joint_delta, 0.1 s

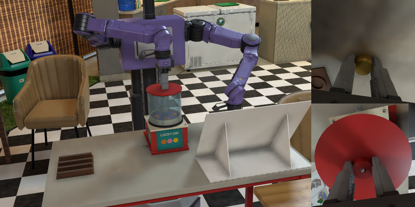R joints 116 22 71 99 -40 -94 10, 461 -26 287, 1 0 -100, -100 1 -1, 31. L joints 70 58 80 96 -83 -76 133, 474 295 14, 0 0 -100, -94 35 0, 28. Torso joints 785. Base. Camera 1896 -327 770, -92 17 -36, 20 98 -5

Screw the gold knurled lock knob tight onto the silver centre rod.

R496501497500494504497490 L500500500499500500500472 B500500500
